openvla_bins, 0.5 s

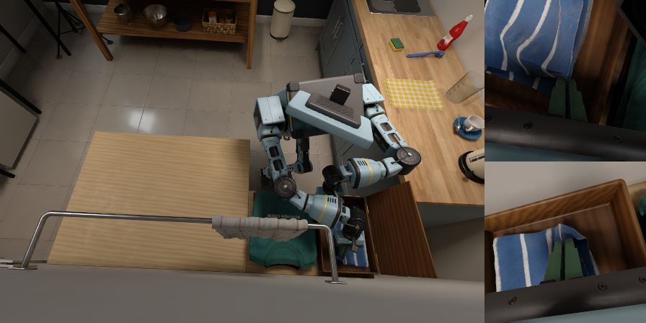R 451 416 1008, -5 86 50, -100 -6 0, 2. L 419 219 1094, 15 76 64, -99 9 12, 3. Base. Camera 1131, 4 -42 -91

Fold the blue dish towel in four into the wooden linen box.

128 132 139 129 127 129 0 128 130 142 128 131 128 0 128 128 128
